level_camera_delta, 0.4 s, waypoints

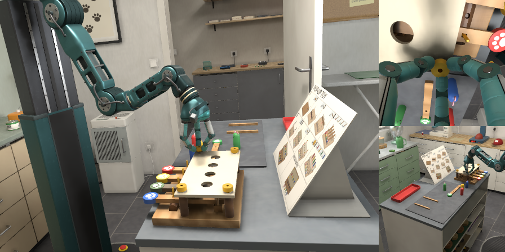R -6 347 951, 0 100 0, -84 0 55, 19, tips 0 -20 152, 14 8 152, -15 9 152. Base. Camera 466, -3 28 96, 100 10 0

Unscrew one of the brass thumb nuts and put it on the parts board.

R526457536499507497485t500508497i490494495m512493494
